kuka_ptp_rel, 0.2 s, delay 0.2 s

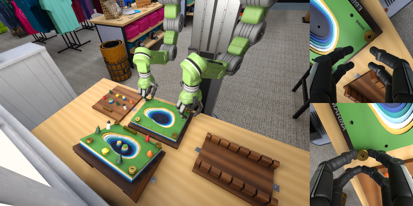R joints -5 -16 37 97 103 165 122, 415 -174 67, 0 -3 -100, 97 -23 0, 17, tips 19 -14 146, 18 19 148, -18 5 143, -18 -5 143. L joints -17 -11 45 86 103 165 80, 446 92 95, 2 1 -100, -75 66 -1, 31, tips 18 23 147, 18 -23 147, -18 -23 146, -18 23 147. Torso joints 767. Base. Camera 873 236 622, -55 -44 -71, -54 83 -10

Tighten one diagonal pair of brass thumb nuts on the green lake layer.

R: PTP_REL {A1 0.01, A2 0.05, A3 -0.03, A4 -0.03, A5 0.02, A6 -0.01, A7 0.01}
R: GRIP(1.6)
R: SET_index({index_x 0.0, index_y 1.1, index_z 0.0})
R: SET_middle({middle_x 0.0, middle_y 1.1, middle_z 0.1})
R: SET_ring({ring_x 0.0, ring_y -1.1, ring_z 0.1})
L: PTP_REL {A1 -0.46, A2 -3.85, A3 3.59, A4 -0.24, A5 0.45, A6 -0.38, A7 13.53}
L: GRIP(30.8)
